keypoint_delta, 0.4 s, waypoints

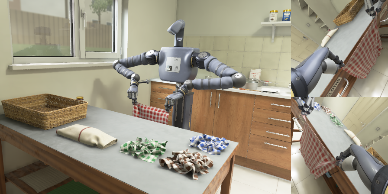R -67 384 1601, -1 98 -21, -8 -21 -97, 0, tips 15 44 124, 25 51 126, 6 47 126, -10 42 56, -22 42 51. L 169 385 1438, -19 98 -9, 88 21 42, 0, tips 12 -47 122, 23 -43 123, 7 -53 129, -10 -43 56, -22 -42 51. Base. Camera 463, 1 21 98, 100 -4 0

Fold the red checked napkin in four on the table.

R492504491499499501498500501t505537478i492479490m497482487r500500500l500500500 L494503490505502500497500497t508469482i494514491m496525484r500500500l500500500 B500500500
